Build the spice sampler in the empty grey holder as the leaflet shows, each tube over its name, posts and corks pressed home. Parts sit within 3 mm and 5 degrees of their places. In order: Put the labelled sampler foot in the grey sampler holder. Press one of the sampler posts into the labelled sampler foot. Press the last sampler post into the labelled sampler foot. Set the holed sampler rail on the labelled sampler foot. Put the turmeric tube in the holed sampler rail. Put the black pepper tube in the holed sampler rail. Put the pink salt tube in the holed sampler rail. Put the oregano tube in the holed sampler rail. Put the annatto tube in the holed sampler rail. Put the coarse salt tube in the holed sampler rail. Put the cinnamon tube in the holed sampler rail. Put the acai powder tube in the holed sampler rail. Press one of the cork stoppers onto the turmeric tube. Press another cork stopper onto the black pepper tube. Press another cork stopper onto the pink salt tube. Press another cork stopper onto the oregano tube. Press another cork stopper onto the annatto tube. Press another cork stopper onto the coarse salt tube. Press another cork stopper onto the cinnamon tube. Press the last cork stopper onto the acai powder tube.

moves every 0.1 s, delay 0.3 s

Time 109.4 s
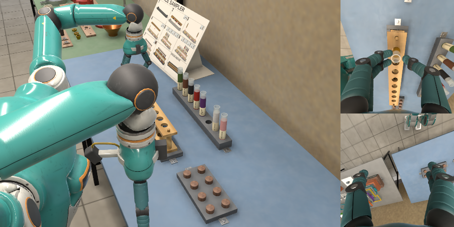C536 R490625360500600499488501599126t500425646i512574647m488574647e427579321 L466672560498600498591503541028t500523645i512479647m488477646e394620561

L550499497t500501500
L552502497501500499500
L552503497
L551503496
L550504496
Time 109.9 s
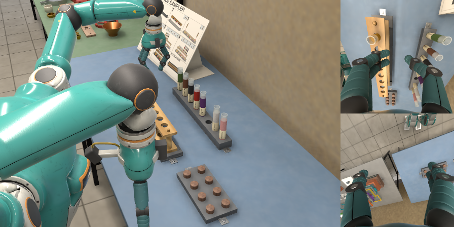C536 R490625360500600499488501599126t500425646i512574647m488574647e427579321 L489668560498600498591503541033t500525645i512476647m488475646e416619562

L548505497e545499485
L539506498e535500486
L527505498
L514505500500501499500
L506504501
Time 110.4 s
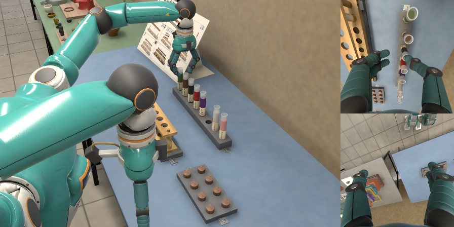C536 R490625360500600499488501599126t500425646i512574647m488574647e427580321 L515670559498600498591503541033t500526645i512476647m488475646e442620556

hold
L500501500
hold
hold
hold
